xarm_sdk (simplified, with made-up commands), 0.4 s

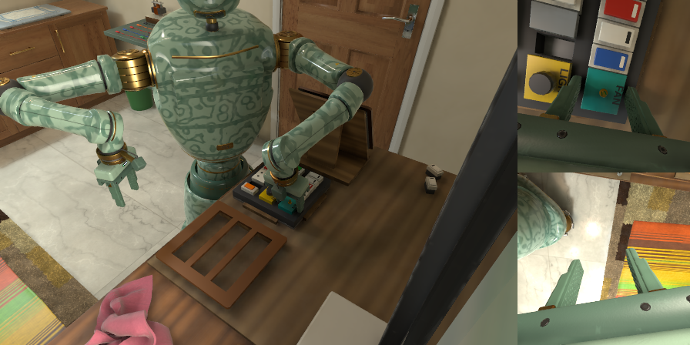R 381 -319 111, 0 0 -100, 83 -56 0, 57. L 504 102 59, -15 22 -96, 82 58 0, 57. Base. Camera 1133 -191 740, -73 24 -64, 31 95 -1
right.set_servo_cartesian([381.4, -318.6, 110.8, -179.9, -0.3, 56.2])
right.set_gripper_position(438)
left.set_servo_cartesian([503.6, 101.9, 59.1, 179.9, -15.4, 125.3])
left.set_gripper_position(438)
base.move(0.0, 0.0, 0.0)

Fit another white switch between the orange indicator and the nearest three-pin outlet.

right.set_servo_cartesian([381.2, -318.4, 110.9, -179.9, -0.3, 56.2])
left.set_servo_cartesian([502.8, 107.3, 84.7, 179.9, -15.4, 123.8])
